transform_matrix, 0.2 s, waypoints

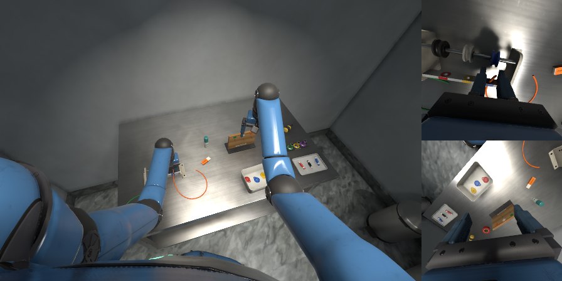R 629 -56 320, 0 0 -100, 0 100 0, 94. L 512 324 56, 0 0 -100, 49 -87 0, 26. Base. Camera 103 17 943, 59 14 -80, 23 -97 0
right matrix: -1.000 0.000 -0.001 0.629 0.000 1.000 0.000 -0.056 0.001 0.000 -1.000 0.320; gripper: 0.094
left matrix: 0.870 0.493 -0.002 0.512 0.493 -0.870 -0.001 0.324 -0.002 0.000 -1.000 0.056; gripper: 0.026
base: 0.000 0.000 0.000

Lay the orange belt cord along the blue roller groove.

right matrix: -1.000 0.000 0.000 0.629 0.000 1.000 0.000 -0.056 0.000 0.000 -1.000 0.320
left matrix: 0.870 0.493 -0.004 0.512 0.493 -0.870 0.007 0.324 0.000 -0.008 -1.000 0.056; gripper: 0.000
